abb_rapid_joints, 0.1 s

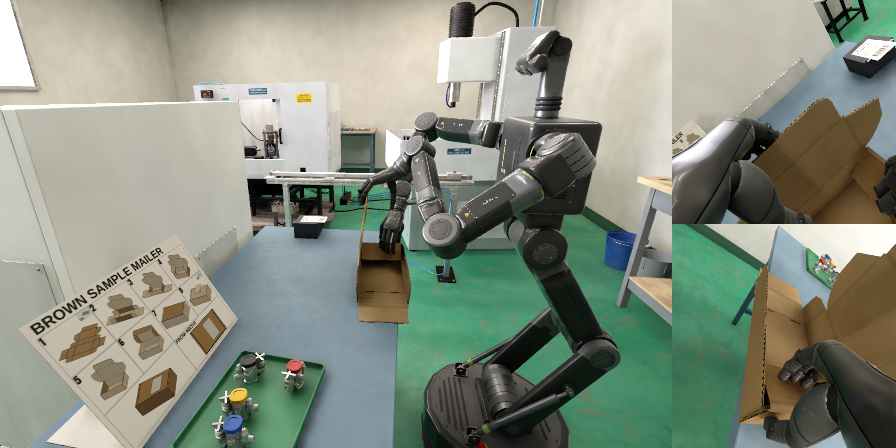R joints 98 32 -143 102 155 -4 -72, 405 -94 865, 1 5 -100, 28 96 5, 47, tips 16 21 124, 21 79 126, 4 87 125, -12 86 121, -27 85 110. L joints 52 12 -50 115 17 -107 51, 466 15 1071, 13 -1 -99, -99 11 -13, 83, tips 15 2 124, 21 -95 126, 4 -96 125, -13 -97 122, -28 -97 106. Torso joints 377. Base. Camera 385 1133 1409, 18 -92 -34, -98 -19 -2
T_ROB_R: MoveAbsJ [98.4,31.6,-142.8,102.0,155.0,-4.0,-71.6], vmax, fine, tool0;
T_ROB_R: g_MoveTo 47.5;
T_ROB_R: Set_thumb [15.8,20.9,124.2];
T_ROB_R: Set_index [20.8,79.2,125.7];
T_ROB_R: Set_middle [4.2,87.5,125.1];
T_ROB_R: Set_ring [-12.1,86.1,121.2];
T_ROB_R: Set_little [-27.0,85.0,110.4];
T_ROB_L: MoveAbsJ [52.1,12.3,-49.7,115.2,16.9,-106.5,50.9], vmax, fine, tool0;
T_ROB_L: g_MoveTo 82.9;
T_ROB_L: Set_thumb [15.3,2.2,124.2];
T_ROB_L: Set_index [20.6,-95.3,125.9];
T_ROB_L: Set_middle [4.2,-96.2,125.4];
T_ROB_L: Set_ring [-12.8,-96.7,121.5];
T_ROB_L: Set_little [-28.1,-97.0,106.1];
Set_torso [376.9];
Set_base [0.0,0.0,0.0];

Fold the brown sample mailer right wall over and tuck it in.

T_ROB_R: MoveAbsJ [94.5,33.2,-137.8,98.2,145.2,-10.8,-68.5], vmax, fine, tool0;
T_ROB_R: g_MoveTo 24.5;
T_ROB_R: Set_thumb [16.5,35.9,120.6];
T_ROB_R: Set_index [20.8,69.9,124.1];
T_ROB_R: Set_middle [4.2,76.3,124.4];
T_ROB_R: Set_ring [-12.1,82.2,121.2];
T_ROB_R: Set_little [-27.5,84.5,108.9];
T_ROB_L: MoveAbsJ [57.4,12.9,-50.4,114.4,21.3,-108.1,53.5], vmax, fine, tool0;
T_ROB_L: g_MoveTo 81.2;
T_ROB_L: Set_thumb [15.3,-0.3,124.7];
T_ROB_L: Set_index [21.1,-96.4,125.3];
T_ROB_L: Set_middle [4.2,-95.3,125.4];
T_ROB_L: Set_ring [-12.8,-94.7,121.5];
T_ROB_L: Set_little [-28.0,-96.7,106.3];
Set_base [0.1,0.1,0.0];
